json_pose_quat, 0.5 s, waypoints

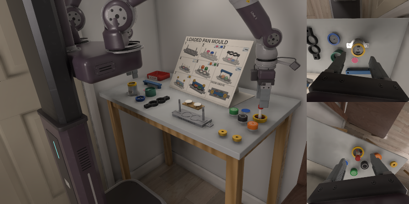R 401 -524 87, 0 0 -100, -86 -52 0, 72. L 306 134 113, 1 0 -100, 22 97 0, 70. Base. Camera -385 -835 449, 59 70 -40, 73 -68 -10
{"right": {"position": [0.401, -0.524, 0.087], "rotation": [0.001, -0.871, 0.492, 0.001], "gripper": 0.072}, "left": {"position": [0.306, 0.134, 0.113], "rotation": [0.005, 0.112, 0.994, 0.000], "gripper": 0.070}, "base": [0.000, 0.000, 0.000]}

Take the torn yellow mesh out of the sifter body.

{"right": {"position": [0.401, -0.522, 0.070]}, "left": {"position": [0.301, 0.136, 0.101], "rotation": [0.005, 0.113, 0.994, -0.001]}}
